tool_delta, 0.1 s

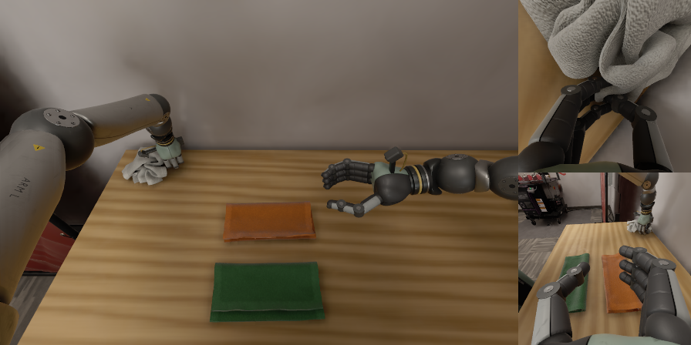R 162 411 303, -95 31 5, 4 -5 100, 44, tips 0 -32 145, 23 30 147, 0 30 147, -23 30 147. L -328 644 619, -11 96 24, -42 -27 87, 2, tips 0 9 143, 23 4 143, 0 -11 146, -23 7 142. Base. Head 0 49. Camera 1442, 0 75 66, 100 0 0

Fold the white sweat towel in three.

R500500500500500500501t500500500i500500500m500500500r500500500 L500501491500500500498t500483491i500503499m500511496r500501500 B500500500 E500501
